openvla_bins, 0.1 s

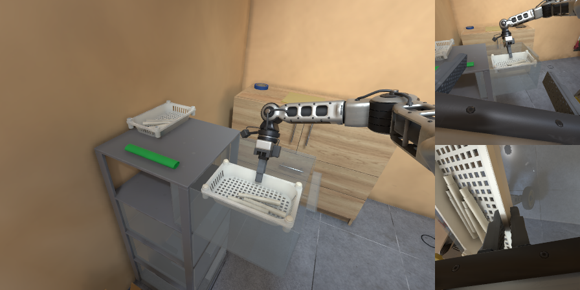R 135 106 670, -19 98 5, 39 3 92, 10. L -224 100 174, 63 -32 70, 72 57 -39, 110. Camera 619, 4 -85 -52

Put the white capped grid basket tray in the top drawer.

127 144 137 128 128 128 0 128 128 128 128 128 128 255
